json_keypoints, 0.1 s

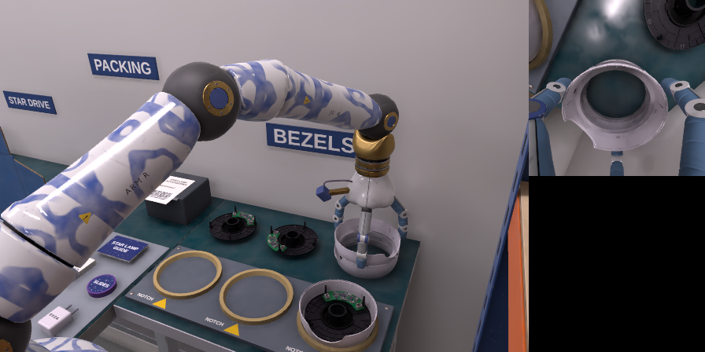R 428 -492 52, -1 1 -100, 92 -40 -1, 124, tips 0 -70 147, 61 35 147, -61 35 147. Base. Camera -236 -281 557, 88 -3 -47, -6 -100 -6
{"arm": {"points": [429.2, -492.3, 171.6, 361.8, -462.8, 52.4, 494.2, -520.3, 50.7], "thumb": [0.0, -70.4, 146.8], "index": [60.6, 34.9, 146.9], "middle": [-60.7, 35.3, 146.6]}, "base": [0.0, 0.0, 0.000]}

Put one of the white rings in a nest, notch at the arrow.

{"arm": {"points": [425.8, -490.5, 172.0, 358.7, -461.2, 52.8, 490.7, -518.6, 51.3], "thumb": [0.0, -70.3, 146.8], "index": [60.6, 34.7, 146.8], "middle": [-60.3, 35.4, 146.5]}, "base": [0.1, 0.1, 0.000]}
